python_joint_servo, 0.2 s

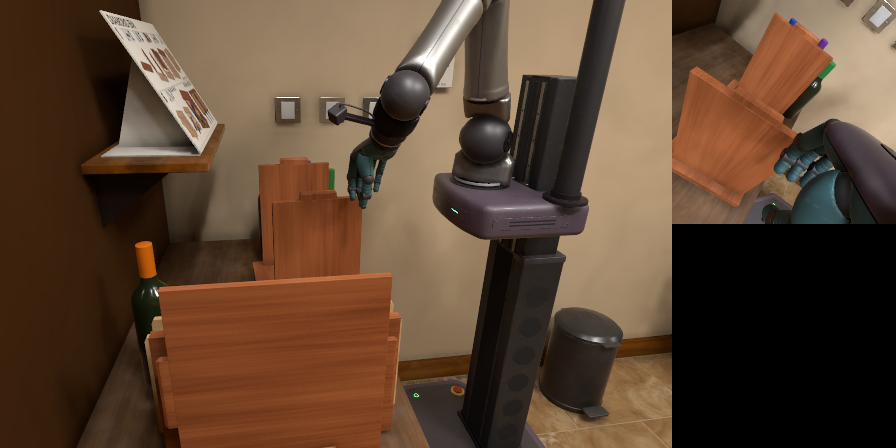R joints -39 19 3 109 -33 77 143, 393 149 368, 7 0 -100, 9 -100 1, 31, tips 15 24 124, 21 70 125, 4 70 125, -12 71 121, -28 72 109. Torso joints 779. Base. Camera 584 945 631, -17 -92 -37, -99 17 2
arm.servo_j([-0.677, 0.327, 0.057, 1.899, -0.583, 1.343, 2.500])
arm.gripper.move(0.031)
arm.move_thumb(0.015, 0.024, 0.124)
arm.move_index(0.021, 0.070, 0.125)
arm.move_middle(0.004, 0.070, 0.125)
arm.move_ring(-0.012, 0.071, 0.121)
arm.move_little(-0.028, 0.072, 0.109)
torso.move(0.779)
base.move(0.000, 0.000, 0.000)

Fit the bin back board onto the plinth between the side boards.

arm.servo_j([-0.675, 0.326, 0.058, 1.900, -0.583, 1.344, 2.500])
arm.move_thumb(0.015, 0.024, 0.125)
arm.move_index(0.021, 0.070, 0.126)
torso.move(0.804)
